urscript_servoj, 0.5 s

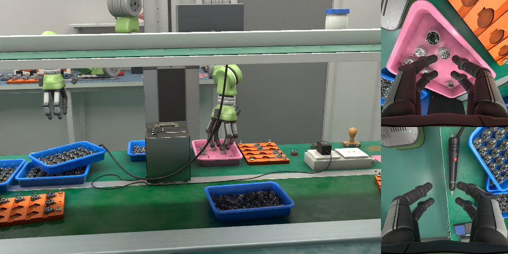R joints 35 -3 53 67 107 163 76, 433 -444 157, 0 2 -100, 100 -7 0, 47, tips 18 -31 146, 18 31 146, -18 31 146, -18 -31 146. L joints -1 -8 49 58 151 112 5, 530 153 41, 11 -13 -98, 77 64 0, 27, tips 18 22 147, 18 -22 147, -18 -21 146, -18 22 146. Torso joints 713. Base. Camera 1971 -67 525, -96 7 -27, 8 100 -1
servoj([0.6165, -0.0516, 0.9289, 1.1712, 1.8711, 2.8479, 1.3195]) # right
rq_move(161) # right
set_thumb([0.018, -0.031, 0.146]) # right
set_index([0.018, 0.031, 0.146]) # right
set_middle([-0.018, 0.031, 0.146]) # right
set_ring([-0.018, -0.031, 0.146]) # right
servoj([-0.0242, -0.1424, 0.8553, 1.0114, 2.6318, 1.9624, 0.0935]) # left
rq_move(200) # left
set_thumb([0.018, 0.022, 0.147]) # left
set_index([0.018, -0.022, 0.147]) # left
set_middle([-0.018, -0.021, 0.146]) # left
set_ring([-0.018, 0.022, 0.146]) # left
set_torso([0.713])
set_base([0.000, 0.000, 0.0000])

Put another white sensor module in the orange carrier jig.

rq_move(160) # right
set_thumb([0.018, -0.032, 0.147]) # right
set_index([0.018, 0.032, 0.146]) # right
set_ring([-0.018, -0.032, 0.146]) # right
servoj([-0.0238, -0.1288, 0.8128, 1.0016, 2.6608, 1.9036, 0.1180]) # left
rq_move(241) # left
set_thumb([0.018, 0.018, 0.147]) # left
set_index([0.018, -0.018, 0.147]) # left
set_middle([-0.018, -0.015, 0.146]) # left
set_ring([-0.018, 0.015, 0.146]) # left
